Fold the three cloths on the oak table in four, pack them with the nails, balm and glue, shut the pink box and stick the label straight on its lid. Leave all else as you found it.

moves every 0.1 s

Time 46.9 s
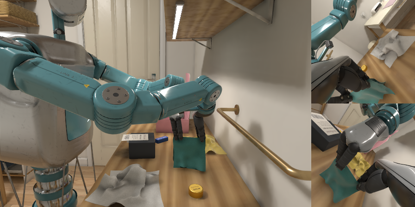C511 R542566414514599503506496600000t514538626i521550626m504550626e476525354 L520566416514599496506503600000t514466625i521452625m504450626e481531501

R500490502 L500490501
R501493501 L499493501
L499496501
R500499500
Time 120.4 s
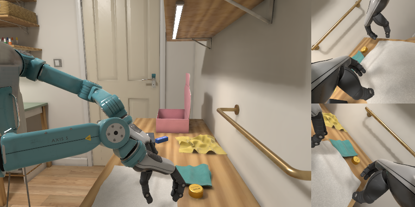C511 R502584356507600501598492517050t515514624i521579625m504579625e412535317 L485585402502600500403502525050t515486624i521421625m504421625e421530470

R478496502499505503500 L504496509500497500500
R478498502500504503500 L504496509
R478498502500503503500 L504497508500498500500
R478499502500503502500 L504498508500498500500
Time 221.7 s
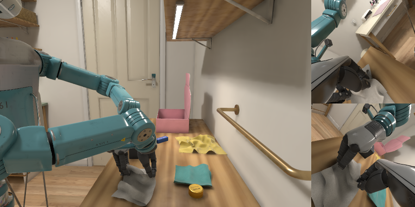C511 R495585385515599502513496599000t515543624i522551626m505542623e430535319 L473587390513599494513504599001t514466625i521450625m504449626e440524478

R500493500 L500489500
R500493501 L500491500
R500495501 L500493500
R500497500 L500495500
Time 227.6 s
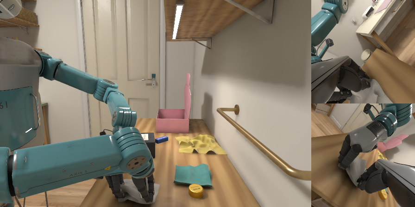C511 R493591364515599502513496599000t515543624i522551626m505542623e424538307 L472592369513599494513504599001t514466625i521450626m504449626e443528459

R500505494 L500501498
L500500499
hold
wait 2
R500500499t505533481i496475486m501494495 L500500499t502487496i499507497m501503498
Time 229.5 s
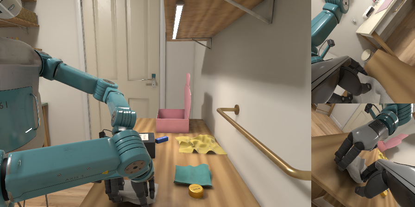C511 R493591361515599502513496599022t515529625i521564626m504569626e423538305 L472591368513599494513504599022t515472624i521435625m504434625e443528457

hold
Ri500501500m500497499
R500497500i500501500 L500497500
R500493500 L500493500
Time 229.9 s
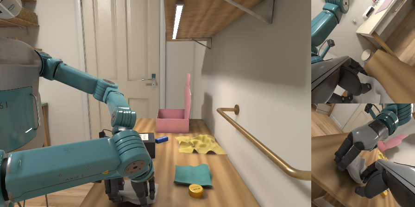C511 R493591361515599502513496599021t515529625i521564626m504565626e423538305 L472591368513599494513504599022t515472624i521435625m504434625e443528457

R500489499 L500488500
R500486499 L500486500
R500484500 L500485500
R500484501 L500485500
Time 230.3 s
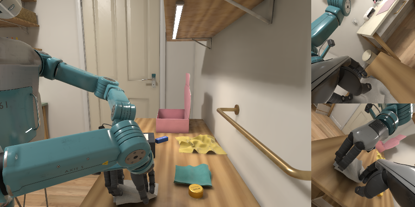C511 R493586361515599502513496599021t515529625i521564626m504565625e423536303 L472586368513599494513504599022t515472624i521435625m504434625e444525459

R501485501 L500484502e504489505
R501486502 L501485505e504489507
R502488504 L500488507
R502490504 L500491507
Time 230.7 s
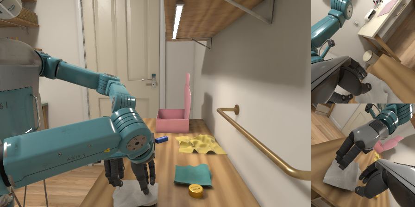C511 R494579362515599502513496599021t515529625i521564626m504565625e425534303 L472579370514599494513504599022t515472624i521435625m504434625e445521461

R502493504 L500493506
R501496502 L501496504
R501498501 L501498502
L500499501
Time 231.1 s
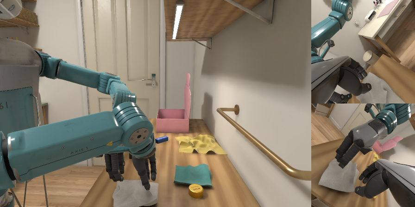C511 R494577363515599502513496599021t515529625i521564626m504565625e425533303 L472577371513599494513504599022t515472624i521435625m504434625e445520463

hold
hold
hold
R501499500500502501500 L500500501500496500500t500505500i500495500m500495500
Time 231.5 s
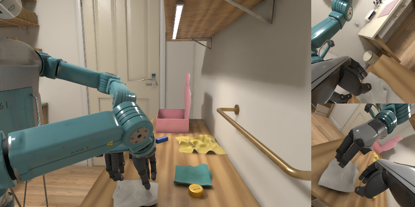C511 R494577363515599502513496599021t515529625i521564626m504565625e425533303 L472577371513599494513504599023t515472624i521434625m504434625e445520463

R502498500500505501500 L500500501500492501500
R504496501500507501500e501495498 L500500503500487501500
R505496501500509501500 L499501504500484502500
R506494501500509501500 L499501504499482502500
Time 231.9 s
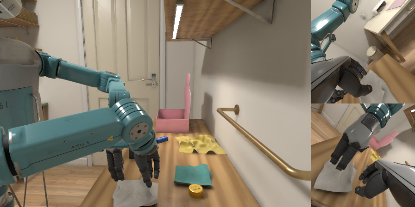C511 R496576363513599500524497597021t515529625i521564626m504565625e426532303 L472577373512599497493504600032t515477624i521430625m504429625e445519466

R506495500500509501500 L499501503499482502500
R506495500501510501500 L499501503500482501500
R506495500501510501500 L500501504500482501500
R505495501500510501500 L500501504500481502500e498504502
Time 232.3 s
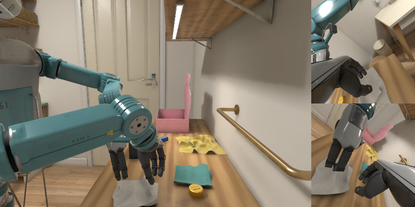C511 R499573363511599499537496593021t515529625i521564626m504565625e426531303 L472578375511599500467504594032t515477624i521430625m504429625e444521468

R505495501500509501500 L500501503500481502500e498505500
R505495501500509501500 L499501502500482502500
R506495501500510501500 L500501502499482501500
R506495501500510501500 L500502503499482501500
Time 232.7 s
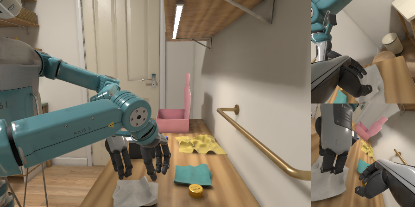C511 R501571363509600498550497586021t515529625i521564626m504565625e427530303 L472578376508600501443504582032t515477624i521430625m504429625e443524467

R505495501500509501500 L499502503500481502500
R505495500500509502500 L499502502500481502500
R505495500500510502500 L500502502500482501500
R506495501501510501500 L500503502500482501500e499505492
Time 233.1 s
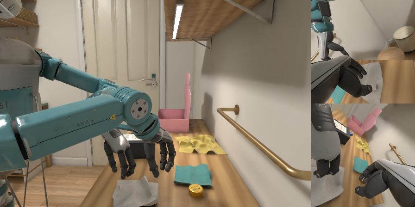C511 R503569364506600497562498579021t515529625i521564626m504565625e428529305 L472579377505600503423502563032t515477624i521430625m504429625e442528465

R506495501501511501500 L500503502499482501500
R506494501501511501500 L500504502499482500500
R506494501501511501500 L499505502499482500500
R506494501501511501500 L499506502499482500500
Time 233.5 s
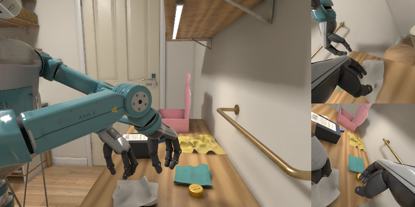C511 R505567364504600498574498568021t515529625i521564626m504565625e429528306 L472581378503600502409502540032t515477624i521430625m504429625e441531461

R506494501501512502500 L499506502499482500500
R506495501501512502500 L500507502499482500500
R505496501501511501500 L500508502499482501500e497507487
R504496500501511501500 L500509502499482501500e497507487
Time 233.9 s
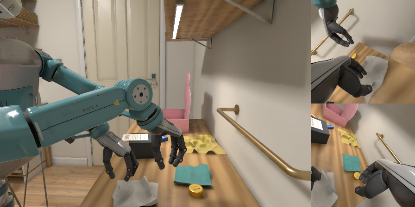C511 R507565365502600499584499554021t515529625i521564626m504565625e430527308 L471584379502600501401502515032t515477624i521430625m504429625e439535456

R503497500501511501500 L500510501499483500500e496508487
R502498501501508501500 L500512500499487500500
R500499500500505501500 L499513500500492500500
L500513500500496500500
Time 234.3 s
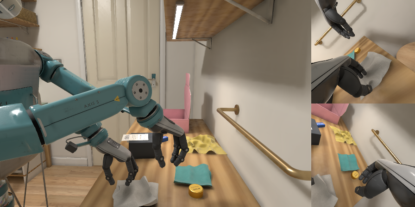C511 R508564365500600500589500545021t515529625i521564626m504565625e431527309 L471589379501600500400501498032t515477624i521430625m504429625e438538452

R500500500500501500500 L500512500
L500509500
L500506500
L500504500
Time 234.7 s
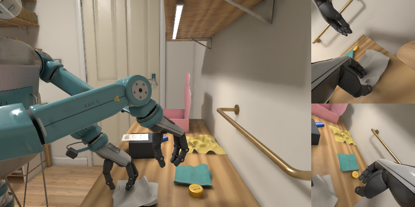C511 R508564365500600500590500544021t515529625i521564626m504565625e431527309 L471592379502600500400502498032t515477624i521430625m504429625e436540451

hold
hold
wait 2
Lt500494500i500505500m500505500
hold
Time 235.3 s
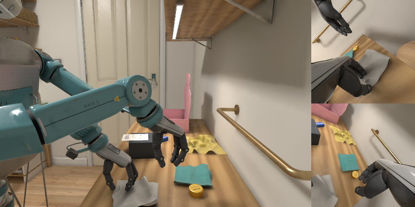C511 R508564365500600500590500544021t515529625i521564626m504565625e431527309 L471593379502600500400502498027t515474624i521432625m504432625e436540451

Lt500494500i500505500m500505500
Lt500495500i500505500m500505500
Lt500496500i500505500m500505500
Lt500496500i500506500m500505500
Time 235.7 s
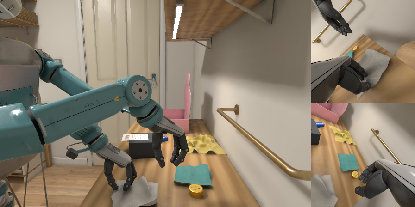C511 R508564365500600500590500544021t515529625i521564626m504565625e431527309 L471593379501600500400501498015t515468624i521438626m504438625e436540451

Lt500496500i500506500m500505500
Lt500496500i500506500m500505500
Lt500495500i500506500m500505500
Lt500495500i500506500m500505500
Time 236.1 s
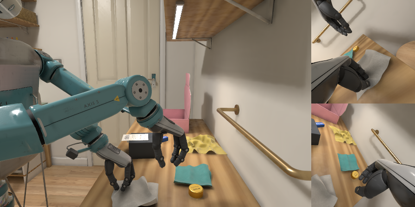C511 R508564365500600500590500544021t515529625i521564626m504565625e431527309 L471593379501600500400501498003t515463625i521445626m504444625e436540451

Lt500495500i500507499m500505500
Lt500495500i500507499m500505500
Lt500493499i500506498m500506499
Lt500496499m500507499
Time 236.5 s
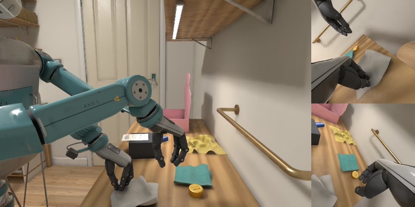C511 R508564365500600500590500544021t515529625i521564626m504565625e431527309 L471593379502600500400502498000t515463626i522450626m503449626e436540451

Lt500491497i499505498m501503498
Lt501485496i499507498m501504498
Lt501483495i499508497m501504497
hold
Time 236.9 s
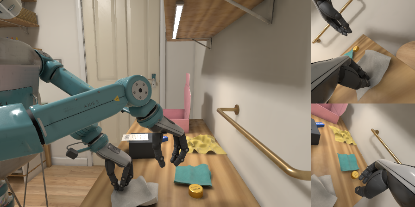C511 R508564365500600500590500544021t515529625i521564626m504565625e431527309 L471593379501600500400501498000t516463626i522449626m504449626e436540451

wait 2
L500499500
L500497501
L500496502m500505498
L500495503
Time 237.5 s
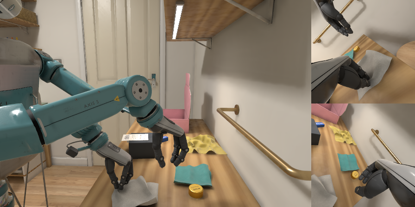C511 R508564365500600500590500544021t515529625i521564626m504565625e431527309 L471591379501600500400501498000t516463626i522449626m504449626e437540452

L500496505
L500498506
L500499507
L500499507
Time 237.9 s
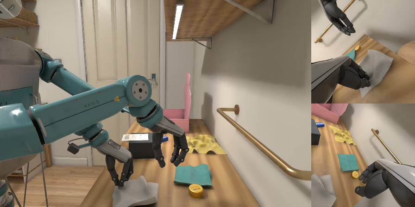C511 R508564365500600500590500544021t515529625i521564626m504565625e431527309 L471590382502600500400502498000t516463626i522449626m504450626e437540454

L500499507
L499499507
L499500507
L500500505
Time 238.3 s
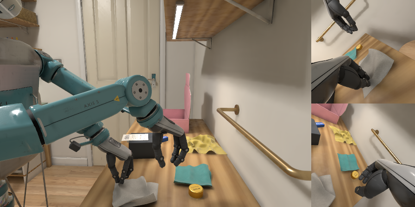C511 R508564365500600500590500544021t515529625i521564626m504565625e431527309 L471590385502600500400502498000t516463626i522449626m504450626e437540457

L500500504
L500500503
hold
hold
hold
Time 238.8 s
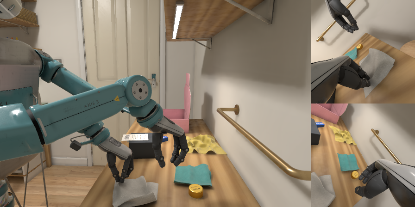C511 R508564365500600500590500544021t515529625i521564626m504565625e431527309 L471590386501600500400501498000t516463626i522449626m504450626e436540459

L500500502
L500500504
L499501506
L498502507
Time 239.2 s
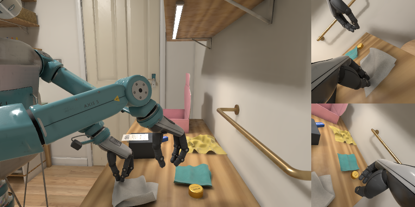C511 R508564365500600500590500544021t515529625i521564626m504565625e431527309 L471590388502600500400502498000t516463626i522449626m504450626e436540460

L498503507e500498507
L499504506
L500503503
L499503502
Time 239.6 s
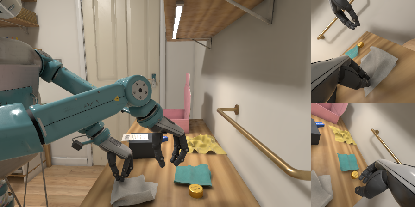C511 R508564365500600500590500544021t515529625i521564626m504565625e431527309 L470592390502600500400502498000t516463626i522449626m504450626e436540462

hold
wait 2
Lt500486495i498507497m501502498
Lt500495497i499499499m500496499
Lt500505499i499488501m500489500
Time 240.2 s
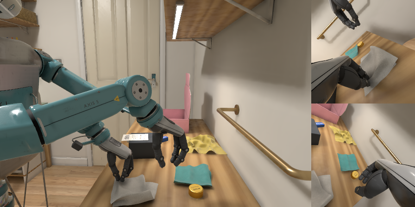C511 R508564365500600500590500544021t515529625i521564626m504565625e431527309 L470592390501600500400501498000t515462625i522448626m504448625e436540463

Lt500509499i500485501m500488500
Lt500510500i500489500m500490500
Lt500505500i500496499m500495500
Lm500499500
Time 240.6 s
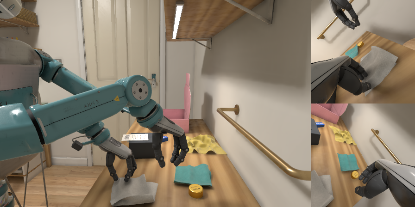C511 R508564365500600500590500544021t515529625i521564626m504565625e431527309 L470592390501600500400501498020t515470624i521436626m504435625e436540463

hold
hold
hold
L500494500
L500487501
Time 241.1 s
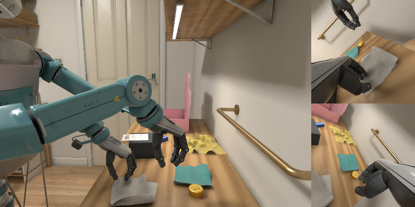C511 R508564365500600500590500544021t515529625i521564626m504565625e431527309 L470590390502600500400502498020t515471624i521435625m504436625e436540463

L501479502500501500500
L501475503
L503472505500502500500
L504473508500503501500e507484510
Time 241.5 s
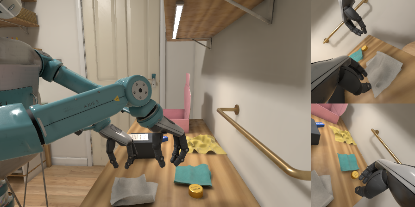C511 R508564365500600500590500544021t515529625i521564626m504565625e431527309 L471580391502600500400502500020t515471624i521435625m504436625e438536465

L506474511500504501500
L507475513500503501500
L507478513500503501500
L507482512
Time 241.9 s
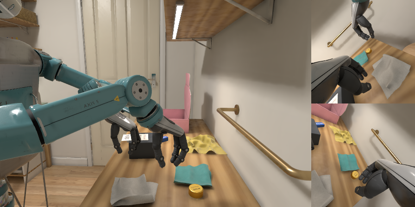C511 R508564365500600500590500544021t515529625i521564626m504565625e431527309 L473571396500600500400500504020t515471624i521435625m504436625e440530471

L506487510500502500500
L504492507
L502496503
hold
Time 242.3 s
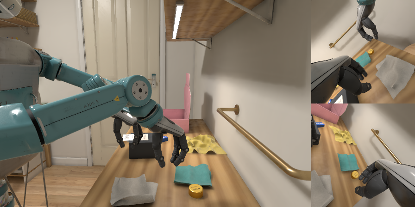C511 R508564365500600500590500544021t515529625i521564626m504565625e431527309 L475567399500600499400500506020t515471624i521435625m504436625e440528474

hold
L504503499t500503500i500498500m500497500
L508506497501499500500t500506500i500494500m500494500
L511510494
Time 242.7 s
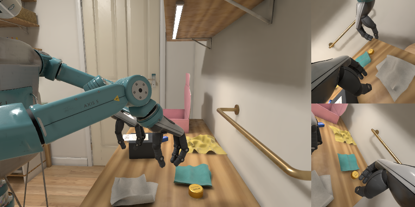C511 R508564365500600500590500544021t515529625i521564626m504565625e431527309 L477568399500600500400500506025t515473624i521433625m504433625e440528473

L514513492500499500500
L515516493
L514517493499498499500
L513518494
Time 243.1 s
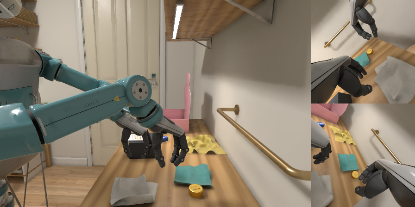C511 R508564365500600500590500544021t515529625i521564626m504565625e431527309 L483575395500600500400500503032t515476624i521430625m504430625e440530468

L512520495500498499500e500504491
L511520496
L509520496500498499500
L507522497
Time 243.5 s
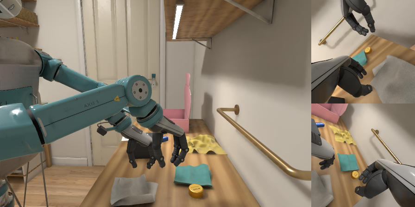C511 R508564365500600500590500544021t515529625i521564626m504565625e431527309 L488584393501600500400501501032t515476624i521430625m504430625e440532465

L506522498
L505520498
L503517499
L501514500
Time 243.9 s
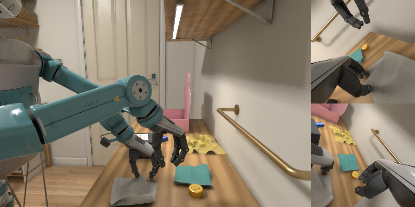C511 R508564365500600500590500544021t515529625i521564626m504565625e431527309 L489592393501600500400501501032t515476624i521430625m504430625e438536462

L500510500
hold
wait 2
Lt500497500i500503500m500503500
Lt500494500i500505500m500505500
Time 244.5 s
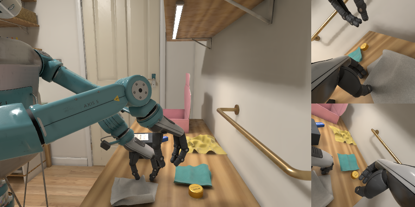C511 R508564365500600500590500544021t515529625i521564626m504565625e431527309 L489593393501600500400501501031t515476624i521430625m504430625e438537462

Li500505500m500505500
L500502500t500495500i500506500m500505500
Lt500496500i500506500m500505500
Lt501496500i500506500m500505500
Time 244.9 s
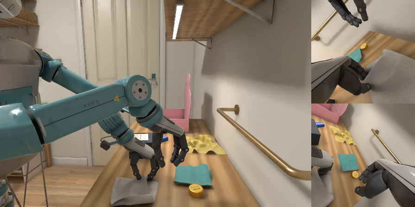C511 R508564365500600500590500544021t515529625i521564626m504565625e431527309 L489593393501600500400501501018t514470624i521438626m504437625e438537462

Lt501496500i500506500m500505500
Lt501495500i500506500m500505500
Lt500495500i500506500m500505500
Lt500495500i500507500m500506500
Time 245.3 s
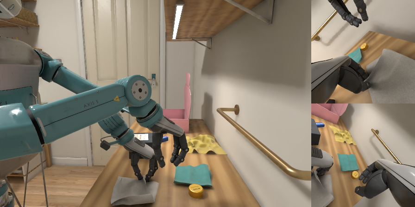C511 R508564365500600500590500544021t515529625i521564626m504565625e431527309 L489593393501600500400501501007t515466625i521444626m504443626e438537462

Lt500494500i500507499m500506500
Lt500494499i500508498m500506499
Lt501497499m500507499
Lt501494498i499504498m501503498
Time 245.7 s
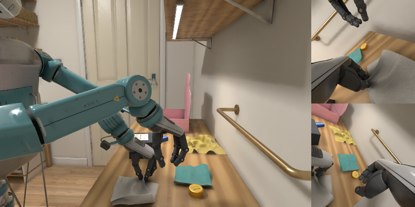C511 R508564365500600500590500544021t515529625i521564626m504565625e431527309 L490593393502600500400502501001t514465625i522449626m503448626e438537462

Lt501489497i498506498m501503498
Lt502486496i498508497m501504498
Lm500504498
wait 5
L500500501500501500500
